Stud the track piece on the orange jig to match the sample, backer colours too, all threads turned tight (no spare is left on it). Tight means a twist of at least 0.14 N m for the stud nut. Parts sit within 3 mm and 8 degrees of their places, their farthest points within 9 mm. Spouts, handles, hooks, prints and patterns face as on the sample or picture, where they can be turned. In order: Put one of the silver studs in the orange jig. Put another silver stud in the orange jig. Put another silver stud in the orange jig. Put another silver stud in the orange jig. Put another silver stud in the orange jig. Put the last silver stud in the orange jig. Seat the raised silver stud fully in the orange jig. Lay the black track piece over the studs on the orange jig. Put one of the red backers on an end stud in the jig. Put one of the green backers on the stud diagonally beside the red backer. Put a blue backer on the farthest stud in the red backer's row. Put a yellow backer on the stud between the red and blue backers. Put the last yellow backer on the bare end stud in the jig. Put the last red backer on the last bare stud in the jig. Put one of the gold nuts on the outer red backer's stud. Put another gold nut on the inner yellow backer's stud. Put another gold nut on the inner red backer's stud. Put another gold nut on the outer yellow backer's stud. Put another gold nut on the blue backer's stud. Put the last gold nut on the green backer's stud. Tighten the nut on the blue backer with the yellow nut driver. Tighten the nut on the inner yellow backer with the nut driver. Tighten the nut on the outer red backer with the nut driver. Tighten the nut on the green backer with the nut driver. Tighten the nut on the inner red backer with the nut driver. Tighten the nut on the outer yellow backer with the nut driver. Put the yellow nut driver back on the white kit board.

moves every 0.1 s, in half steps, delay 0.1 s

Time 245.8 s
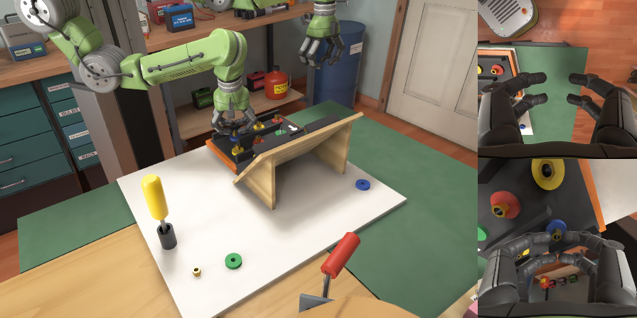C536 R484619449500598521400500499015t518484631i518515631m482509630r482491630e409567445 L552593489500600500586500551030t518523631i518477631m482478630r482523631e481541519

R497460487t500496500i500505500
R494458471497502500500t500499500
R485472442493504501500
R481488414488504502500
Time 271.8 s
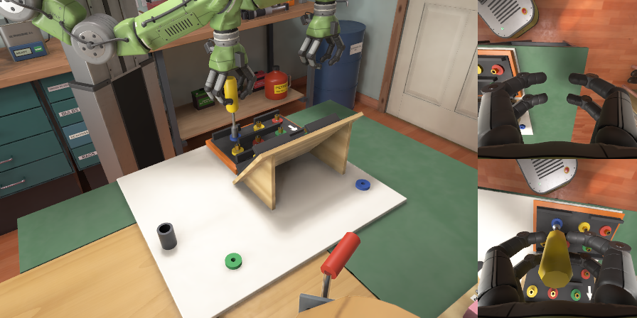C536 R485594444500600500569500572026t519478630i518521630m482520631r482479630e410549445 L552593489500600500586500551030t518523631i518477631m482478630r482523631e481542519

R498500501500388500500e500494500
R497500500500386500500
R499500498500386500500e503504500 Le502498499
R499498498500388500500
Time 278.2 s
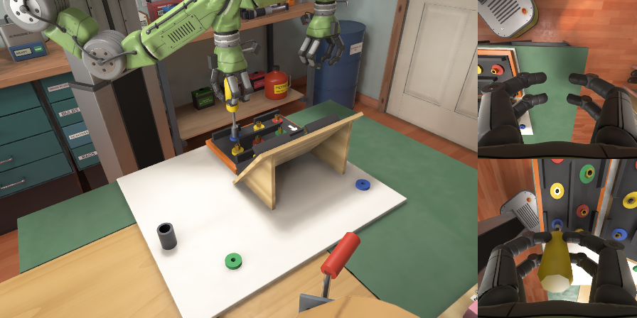C536 R485595444500600500553500415014t519485630i518515631m482514630r482484631e413559445 L552593489500600500586500551030t518523631i518477631m482478630r482523631e481540520

Ri500487491
Rt500504498i500490494m500492496r500511494
R498498501t500501499i500496498m500497499r500504498
R498496501499498498500t500499500i500501500m500501500r500499500
R498496501499496498500i500502500
R498498501502492499500t500498500i500503500m500503500r500498500
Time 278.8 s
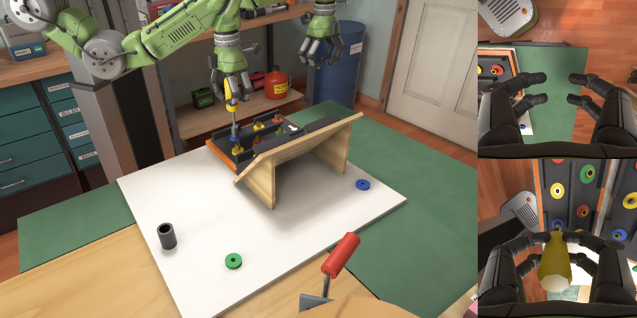C536 R485595444500600500553500415015t519484630i518515631m482514631r482484631e413559445 L552593489500600500586500551030t518523631i518477631m482478630r482523631e481540520

R497498500502484499500t500497500i500503500m500503500r500497500
R497498500500470500500t500495500i500505500m500506500r500495500
R497500500499446498500t500497500m500504500r500497500
R497500500499422498500
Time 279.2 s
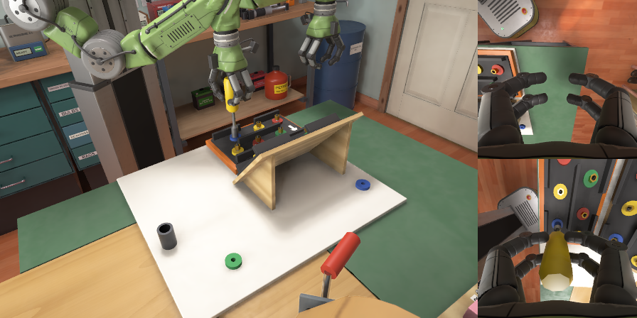C536 R485595444500600500563500423022t519481630i518518631m482518631r482480631e412558445 L552593489500600500586500551030t518523631i518477631m482478630r482523631e481540520

R497500500500404500500
R498498501500392500500
R498498501500388500500
R497498500500386500500
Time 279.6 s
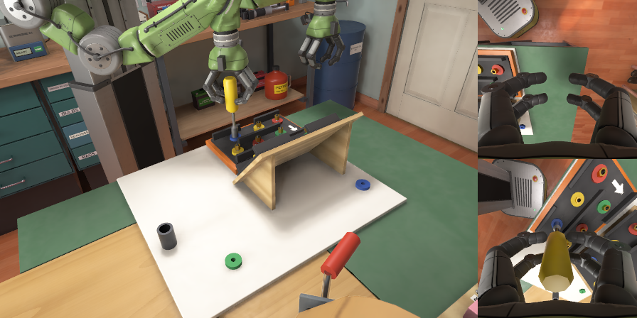C536 R485595444500600500597500478026t519479630i518521631m482521631r482479631e411556445 L552593489500600500586500551030t518523631i518477631m482478630r482523631e481540520

R497500500500386500500
R497500500499386498500
R498500501499386498500
R498498501500386500500
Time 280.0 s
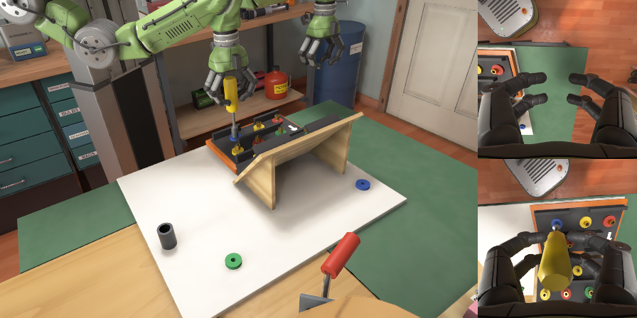C536 R485595444501600500582499557026t519479630i518521631m482521631r482479631e410552445 L552593489500600500586500551030t518523631i518477631m482478630r482523631e481540519

R498498501498386501500
R497500500500386500500e500492500
R497500500500386500500
R497500500500386500500e500502500 Le502498499
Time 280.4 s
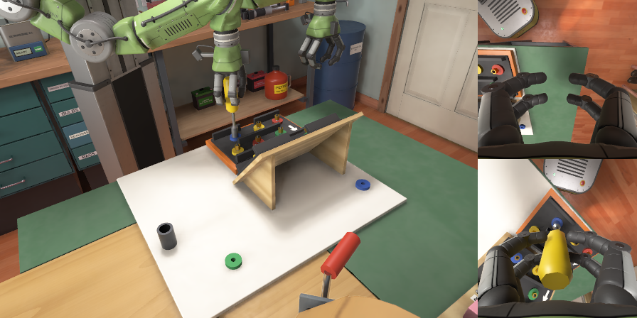C536 R485595444500600500514500599026t519479630i518521631m482521631r482479631e409548445 L552593489500600500586500551030t518523631i518477631m482478630r482523631e481541519

R498498501499386498500e500504500
R498498501499386498500e500502500
R497498500500386500500e500498500
R497500500500386500500e503500500
